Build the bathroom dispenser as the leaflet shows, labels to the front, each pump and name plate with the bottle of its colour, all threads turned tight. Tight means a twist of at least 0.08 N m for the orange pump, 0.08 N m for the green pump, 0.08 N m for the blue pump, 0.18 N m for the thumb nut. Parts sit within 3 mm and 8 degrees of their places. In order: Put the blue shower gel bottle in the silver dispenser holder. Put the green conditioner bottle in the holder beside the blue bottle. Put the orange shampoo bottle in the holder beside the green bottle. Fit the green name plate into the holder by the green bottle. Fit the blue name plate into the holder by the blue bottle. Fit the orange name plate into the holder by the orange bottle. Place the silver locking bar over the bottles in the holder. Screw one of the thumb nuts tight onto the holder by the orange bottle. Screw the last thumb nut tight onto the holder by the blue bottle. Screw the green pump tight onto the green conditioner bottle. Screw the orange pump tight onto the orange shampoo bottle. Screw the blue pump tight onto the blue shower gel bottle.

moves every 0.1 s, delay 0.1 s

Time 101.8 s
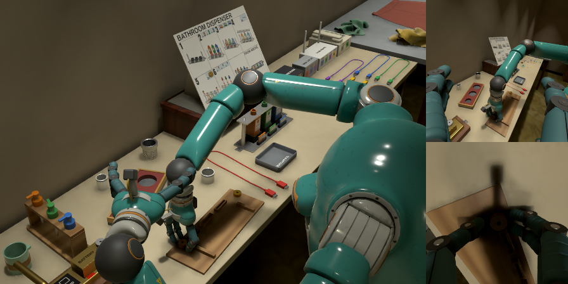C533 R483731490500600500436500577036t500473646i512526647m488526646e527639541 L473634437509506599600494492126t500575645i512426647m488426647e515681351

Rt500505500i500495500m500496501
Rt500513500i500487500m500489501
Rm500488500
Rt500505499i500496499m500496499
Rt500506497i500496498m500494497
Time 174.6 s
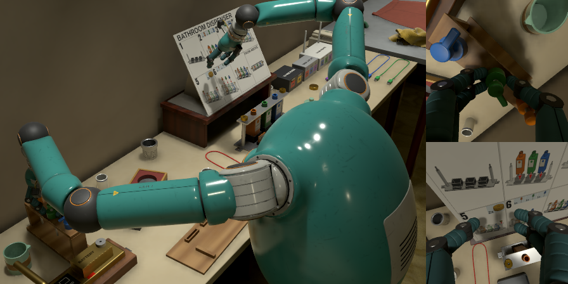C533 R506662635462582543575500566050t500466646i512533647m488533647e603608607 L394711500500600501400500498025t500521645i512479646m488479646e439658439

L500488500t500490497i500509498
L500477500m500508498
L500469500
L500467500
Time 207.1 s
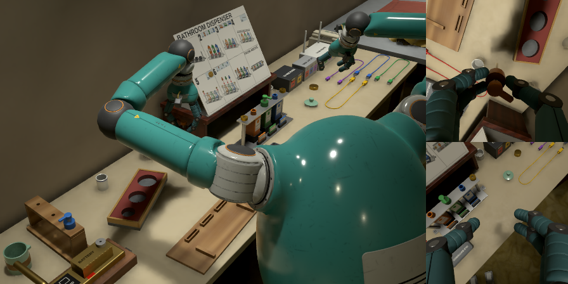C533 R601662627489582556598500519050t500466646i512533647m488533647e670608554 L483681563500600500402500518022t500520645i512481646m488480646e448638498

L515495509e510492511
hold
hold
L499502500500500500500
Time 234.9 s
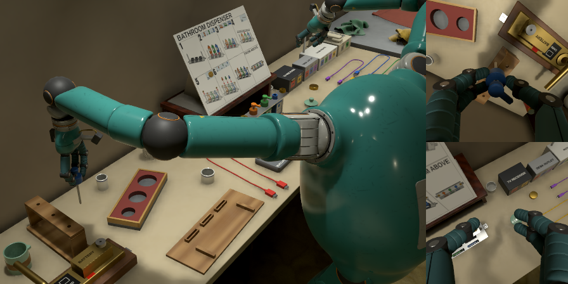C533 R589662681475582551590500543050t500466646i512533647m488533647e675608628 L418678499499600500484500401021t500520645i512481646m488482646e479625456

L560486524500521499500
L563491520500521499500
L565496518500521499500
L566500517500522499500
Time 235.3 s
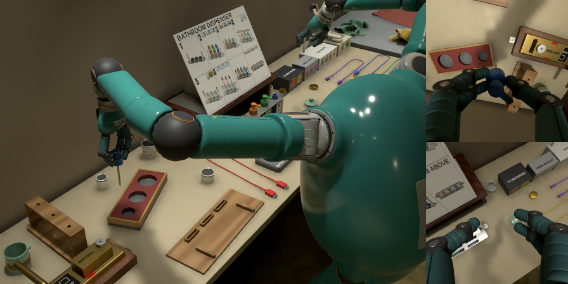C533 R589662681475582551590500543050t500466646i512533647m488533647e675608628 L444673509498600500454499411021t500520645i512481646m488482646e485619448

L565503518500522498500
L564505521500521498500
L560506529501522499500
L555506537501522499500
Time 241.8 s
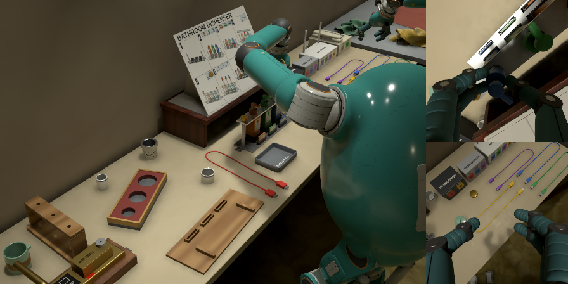C533 R652662698489582556598500519050t500466646i512533647m488533647e721608625 L562702663499600498401499487021t500520645i512481646m488482646e531642596

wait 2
L500501500
L499502499
L499503499
L500504500
L501504500
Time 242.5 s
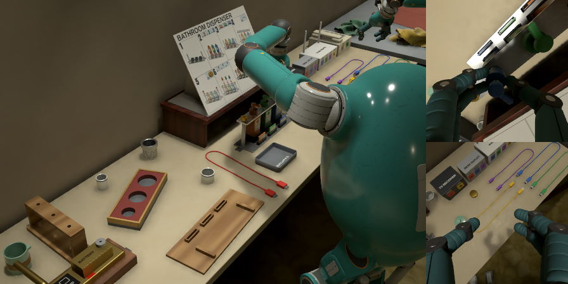C533 R652662698489582556598500519050t500466646i512533647m488533647e721608625 L562702663499600498401499487021t500520645i512481646m488482646e531642596

L500504500
hold
hold
hold
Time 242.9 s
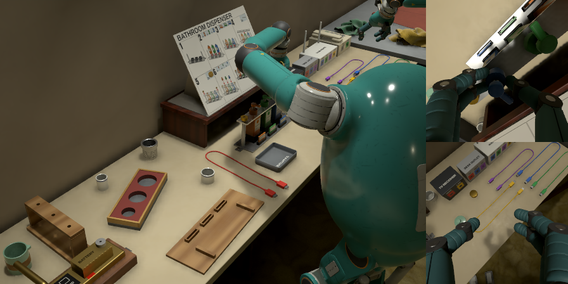C533 R652662698489582556598500519050t500466646i512533647m488533647e721608625 L562704663499600498401499487021t500520645i512481646m488482646e531643596

L500502500t500485494i500512496m500511497
L500503500t500484494
L500504500i500513496
L500503500500504501500m500512496
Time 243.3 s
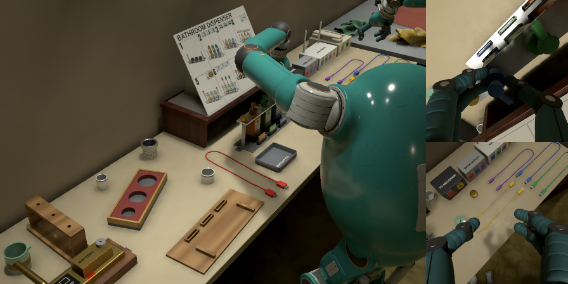C533 R652662698489582556598500519050t500466646i512533647m488533647e721608625 L562705663499600498401499487021t500519645i512481646m488482646e531644596

L500502501500524501500
L501502501500545500500
L501502500499555500500
L501502500499557500500t500485494i500512496m500510496
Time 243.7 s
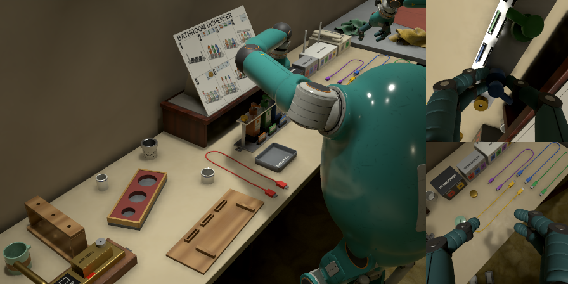C533 R652662698489582556598500519050t500466646i512533647m488533647e721608625 L562705663498600499405499531021t500519645i512482646m488482646e531644596

L501502500499557500500
L501502500500558500500
L501501499500558500500
L501501499499558501500
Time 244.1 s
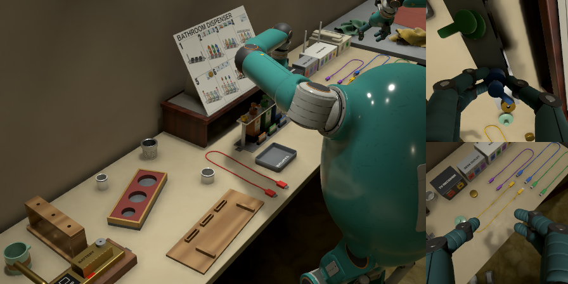C533 R652662698489582556598500519050t500466646i512533647m488533647e721608625 L562705663498600501461498592021t500519645i512482646m488482646e530644595

L501502499499558501500
L501501499499557500500
L500501499499557500500
L500501499500557500500
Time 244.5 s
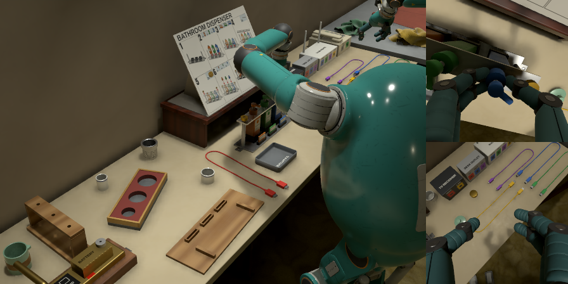C533 R652662698489582556598500519050t500466646i512533647m488533647e721608625 L562705663498600502544499590021t500519645i512482646m488482646e530644595

L500501499500557500500
L500501499499557500500
L500501499499557500500
L500501499499557500500
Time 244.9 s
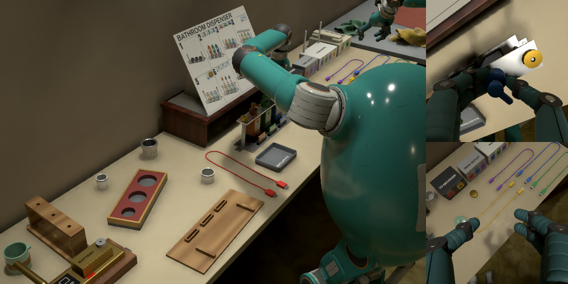C533 R652662698489582556598500519050t500466646i512533647m488533647e721608625 L563705662500600502597499525021t500519645i512482646m488482646e528644595

L499501499500557500500
L499501499500557500500
L499501499500557500500
L499501500499557501500
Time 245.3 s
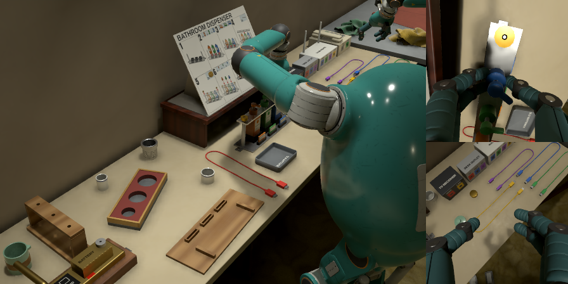C533 R652662698489582556598500519050t500466646i512533647m488533647e721608625 L562705662502600501583499444021t500519645i512481646m488482646e528644594

L499501500499557501500
L499501500500557500500
L499501501500557500500
L499501501499553500500t500488496i500510497m500509498
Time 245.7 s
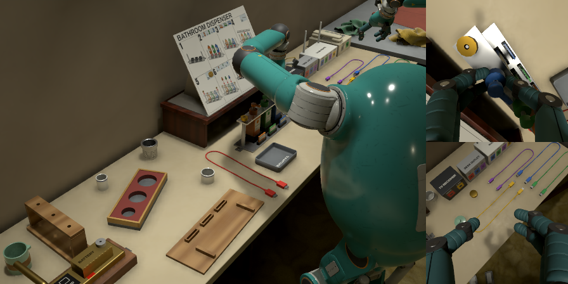C533 R652662698489582556598500519050t500466646i512533647m488533647e721608625 L562706662502600500512499401021t500519645i512481646m488482646e529645595

L500501500499533500500t500496499i500503499m500503499
L500501500500512500500t500501500i500499500m500499500
Lt500502500i500498500m500498500
Lt500503500i500497500m500497500
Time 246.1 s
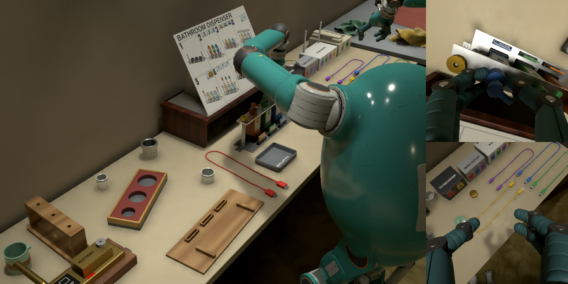C533 R652662698489582556598500519050t500466646i512533647m488533647e721608625 L562706662502600498472499404024t500521645i512480647m488480646e529645595

Lt500504500i500496500m500496500
Lt500507500i500493500m500493500
Lt500506500
hold
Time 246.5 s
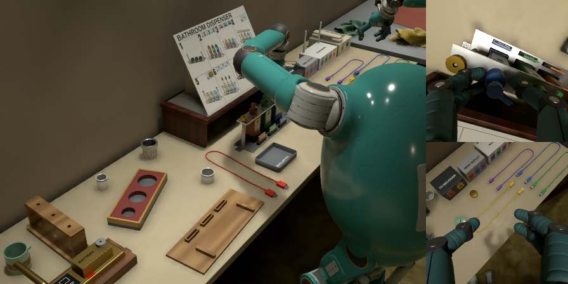C533 R652662698489582556598500519050t500466646i512533647m488533647e721608625 L562706662501600498472499404035t500526645i512474647m488475646e529645595

Lt500502500m500498500
L500499500500497500500
L501499500500478500500
L501500500501457500500
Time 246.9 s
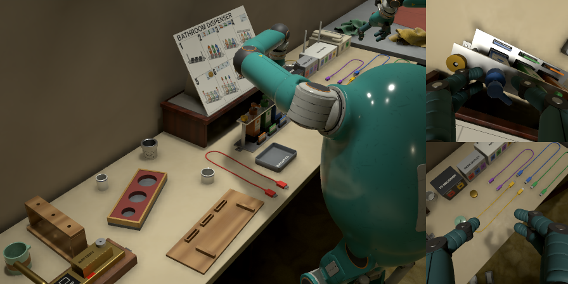C533 R652662698489582556598500519050t500466646i512533647m488533647e721608625 L562706662501600498478499402040t500529645i512472647m488472646e529645595

L501500500501448500500
L500500500500446500500
L500500500500445500500
L501500500500446500500
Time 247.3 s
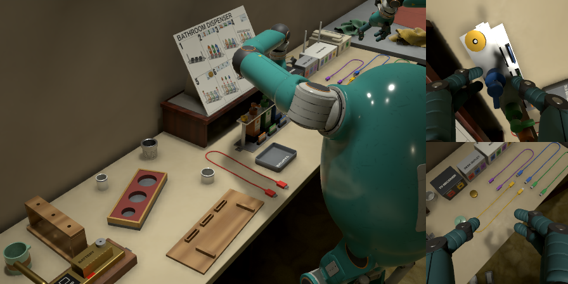C533 R652662698489582556598500519050t500466646i512533647m488533647e721608625 L562706662502600500552499415040t500529645i512472647m488472646e529645595

L501500500500446500500
L501500501501446500500
L500500501501446500500
L500500501500445500500
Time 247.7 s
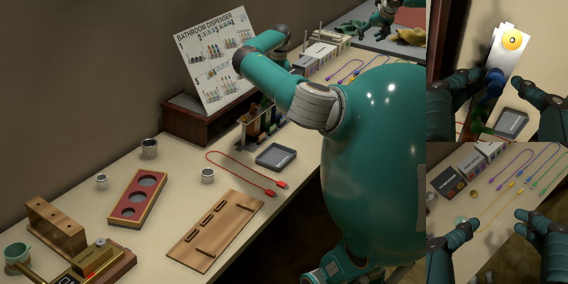C533 R652662698489582556598500519050t500466646i512533647m488533647e721608625 L563706662501600502598500479040t500529645i512472647m488472646e528644595

L500500500500446500500
L500500500500446500500
L500500501500446500500
L500500501500445500500
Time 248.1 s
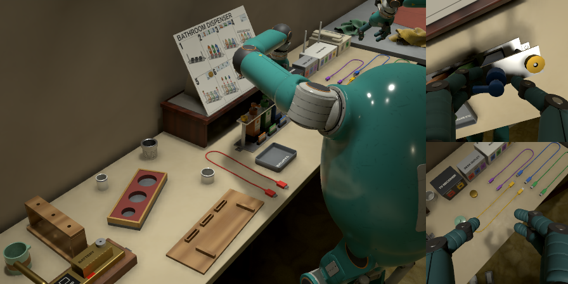C533 R652662698489582556598500519050t500466646i512533647m488533647e721608625 L562706663500600501588500548040t500529645i512472647m488472646e529644595

L500500501500446500500
L499500501500446499500
L499500500501446499500
L499500500501446500500
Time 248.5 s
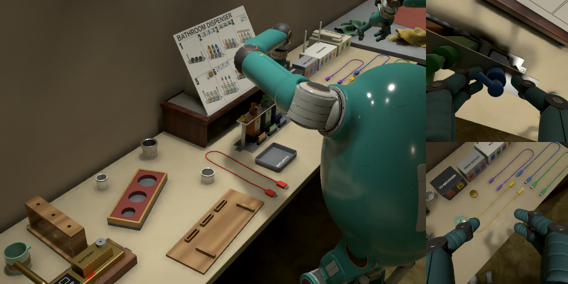C533 R652662698489582556598500519050t500466646i512533647m488533647e721608625 L562705663499600501515500599040t500529645i512472647m488472646e530644595

L499500500500446500500
L500500500500446499500
L500500499500446499500
L499500499500445500500
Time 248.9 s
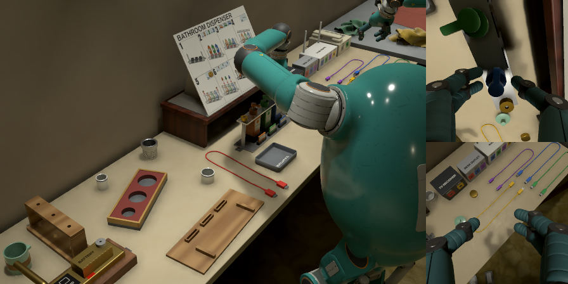C533 R652662698489582556598500519050t500466646i512533647m488533647e721608625 L562705663499600500438499579040t500529645i512472647m488472646e530644595

L499500499500445500500
L499500499501446500500
L500500499501446500500
L500500499501450500500t500496500i500504500m500504500
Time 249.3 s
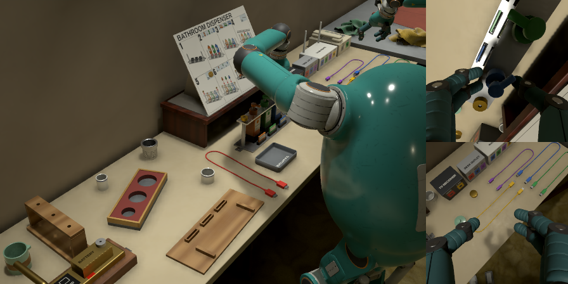C533 R652662698489582556598500519050t500466646i512533647m488533647e721608625 L562705662499600500400499509040t500529645i512472647m488472646e529644595

L500500499500468499500t500489500i500512500m500512500
Lt500489500i500512500
L500500500500498500500t500499500i500501500m500501500
Lt500497498i500501498m500501498
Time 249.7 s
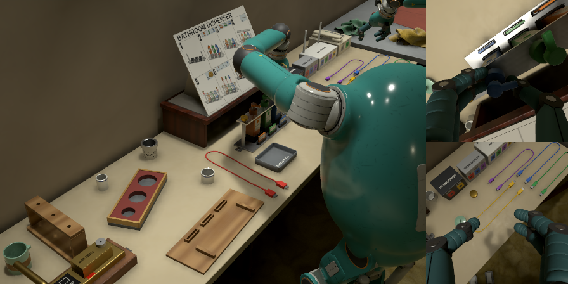C533 R652662698489582556598500519050t500466646i512533647m488533647e721608625 L562705662500600500404500471024t500521646i512480647m488480647e529644595

Lt500493497i500505497m500504498
Lt500492497m500505498
Lt500491497i500509498m500508498
L500499500t500492498
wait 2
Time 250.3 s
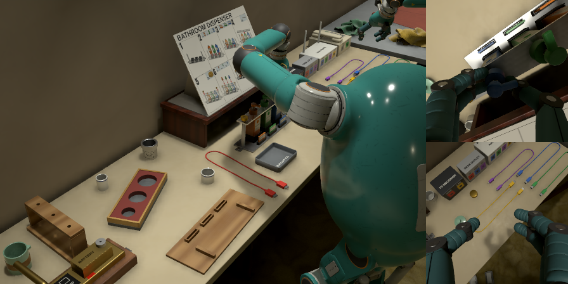C533 R652662698489582556598500519050t500466646i512533647m488533647e721608625 L562705662500600500404500471022t500519644i512480646m488481646e529644595

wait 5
L500499500500524500500
L500499501500548500500
L500499501500556500500
L500499501499556501500t500490496i500509497m500508498
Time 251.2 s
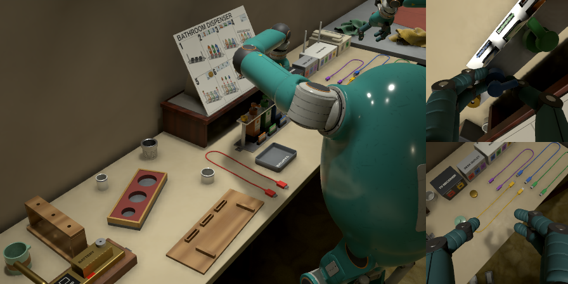C533 R652662698489582556598500519050t500466646i512533647m488533647e721608625 L562705662500600500400500505022t500520645i512480646m488481646e529644595

L500499501499557501500t500488496i500510497m500509498
L501499500500557500500t500487495i500512496m500510497
L501500500500557500500
L501500500500557500500t500486495i500513496m500511496
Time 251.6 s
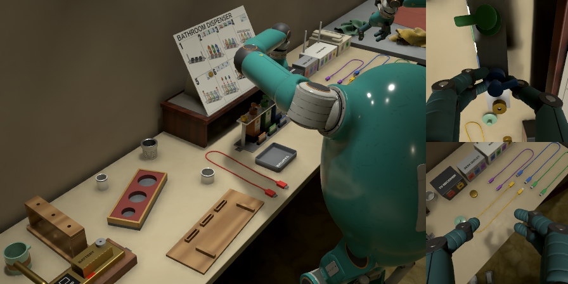C533 R652662698489582556598500519050t500466646i512533647m488533647e721608625 L562705663500600500438500578021t500519645i512481646m488481646e530644595

L501499500499557500500
L501499500499557500500
L501500500500557500500
L501500499500557500500
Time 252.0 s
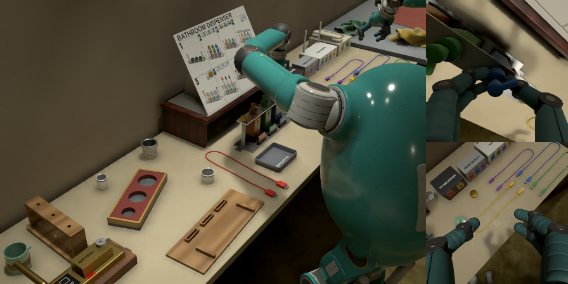C533 R652662698489582556598500519050t500466646i512533647m488533647e721608625 L562705663500600500518500598021t500519645i512481646m488481646e530644595

L501500499500557500500
L501500499500556501500
L500499499499557501500
L500499499499557500500
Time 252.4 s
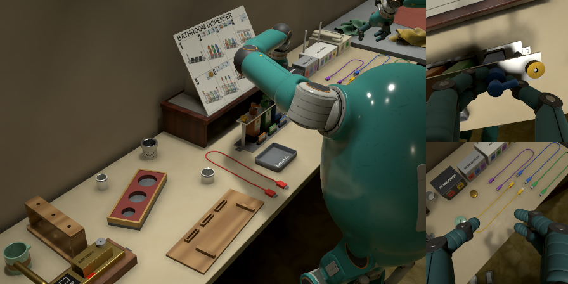C533 R652662698489582556598500519050t500466646i512533647m488533647e721608625 L562706663499600500586500551021t500519645i512481646m488481646e530644595

L500500499499557500500
L500500499500557500500
L500500498500557500500
L499499499499557500500
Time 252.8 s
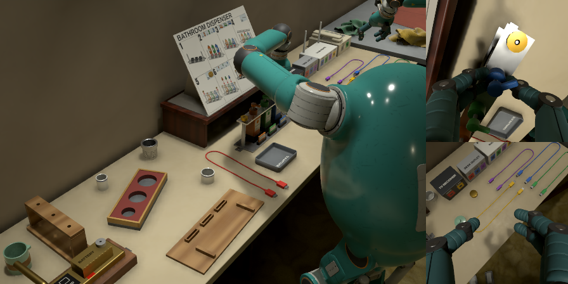C533 R652662698489582556598500519050t500466646i512533647m488533647e721608625 L562706662500600500595501469021t500519645i512481646m488481646e530644595

L499499499499557500500
L499499499500557500500t500488496i500511496m500509497
L499500499500557500500t500490497i500510497m500508498
L499500500500553501500t500488496i500511496m500509497
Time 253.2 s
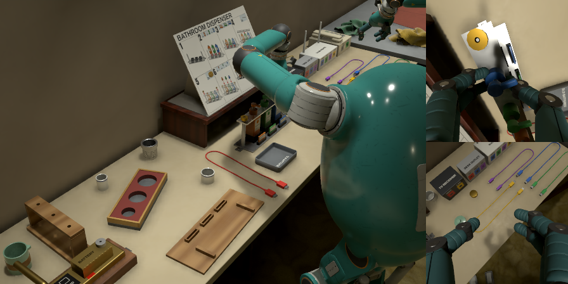C533 R652663698489582556598500519050t500466646i512533647m488533647e721608625 L562706662500600500539500408021t500519645i512481647m488481646e529644595

L501499500500534500500t500487495i500515495
Lt500487495i500517494
Li500518494
L504499499500501500500
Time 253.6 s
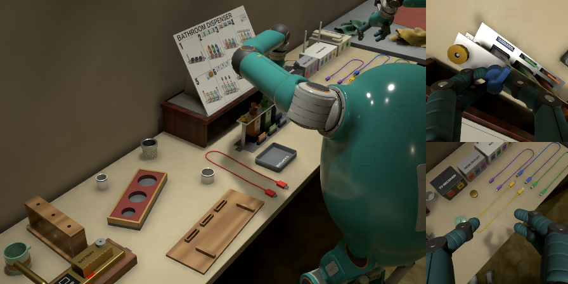C533 R652663698489582556598500519050t500466646i512533647m488533647e721608625 L561706662500600500490500401019t500518645i512478647m488486645e528644594

Lt500490496i500513496m500503499
L503499500t500497499i500505499m500501500
L502497500t500501500i500499500m500499500
L502487500t500502500i500498500m500498500
L502476500500499500500t500500499i500501500m500500499
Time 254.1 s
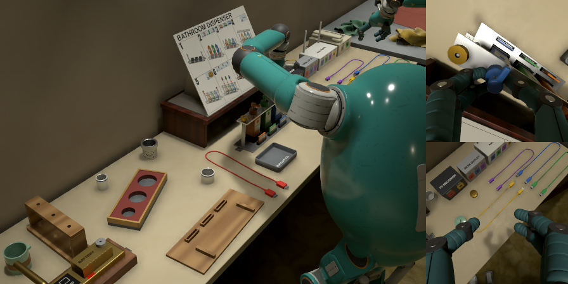C533 R652663698489582556598500519050t500466646i512533647m488533647e721608625 L561705662499600500489500401022t500520645i512477647m488484646e528644595

L501470499503496500500t500501500i500499500m500499500
L497471497508491499500t500510501i500492500m500488501
L490473493515480497500t500514501i500490499m500484501
L483474489521471495500m500486501
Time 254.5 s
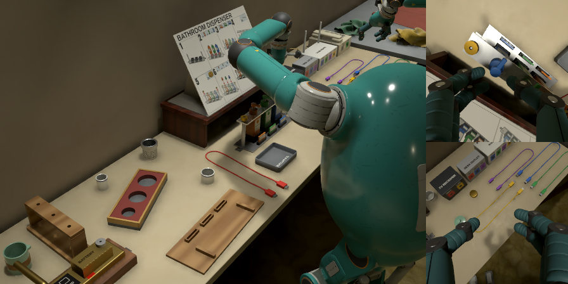C533 R652663698489582556598500519050t500466646i512533647m488533647e721608625 L561693661500600509499509400033t500525645i512473647m488478646e525638592

L477475485522466492500
L474476482520464490500
L473477482517462488500
L471479482515462486500
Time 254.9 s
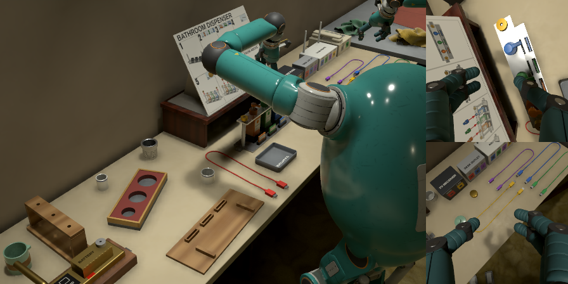C533 R652662698489582556598500519050t500466646i512533647m488533647e721608625 L550681655498592539550535421049t500533645i512467646m488468646e506634577

L470480482513462484500
L469481481510462483500
L469482482509462483500
L470484483508461483500
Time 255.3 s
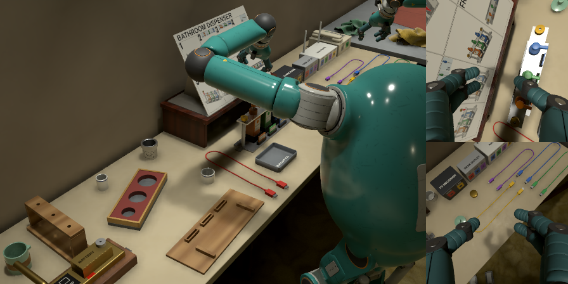C533 R652662698489582556598500519050t500466646i512533647m488533647e721608625 L536672648492584553591528469049t500534645i512467646m488468646e495633561

L470484483507462483500
L472485484505464484500
L475487486504471488500e495491483
L481490490503481492500
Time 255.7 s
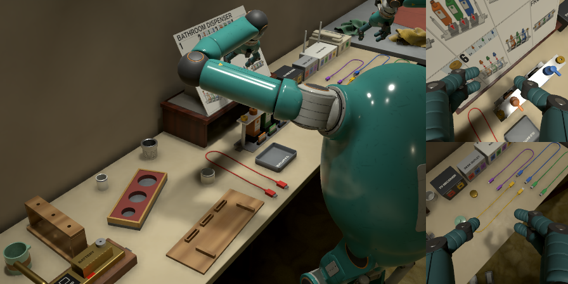C533 R652662698489582556598500519050t500466646i512533647m488533647e721608625 L524666641482582554597506524049t500534645i512467646m488468646e490631550

L490493494502490496500
L496498498
hold
hold
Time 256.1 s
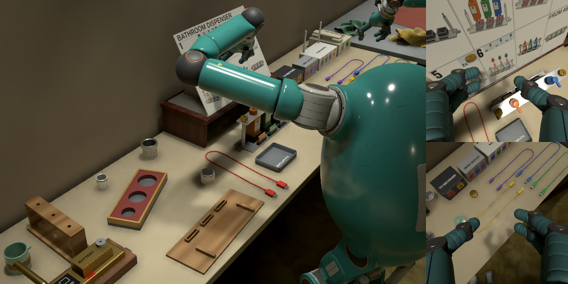C533 R652662698489582556598500519050t500466646i512533647m488533647e721608625 L519663638479582554593500537049t500534645i512467646m488468646e489629546

hold
hold
L501501500
hold
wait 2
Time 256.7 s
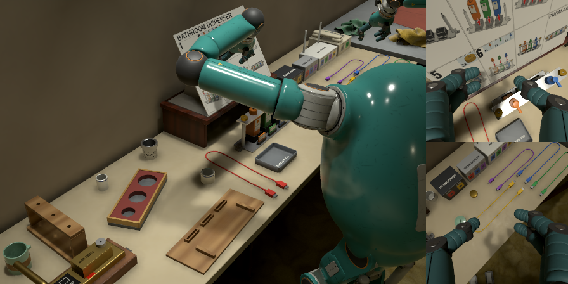C533 R652662698489582556598500519050t500466646i512533647m488533647e721608625 L520664638479582554593500536049t500534645i512467646m488468646e489629547

hold
hold
hold
hold
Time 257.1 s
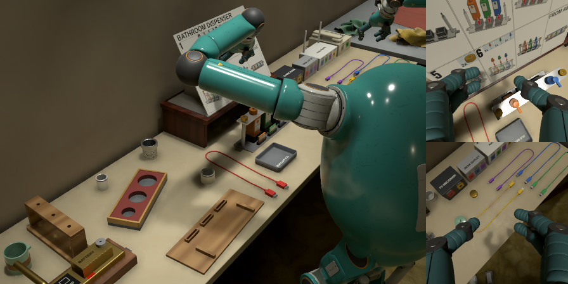C533 R652662698489582556598500519050t500466646i512533647m488533647e721608625 L520664638479582554593500536049t500534645i512467646m488468646e489629547

hold
hold
hold
hold
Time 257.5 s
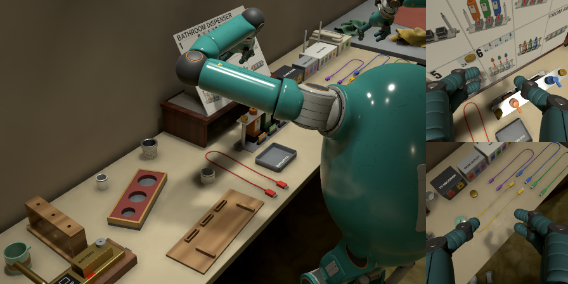C533 R652662698489582556598500519050t500466646i512533647m488533647e721608625 L520664638479582554593500536049t500534645i512467646m488468646e489629547

done
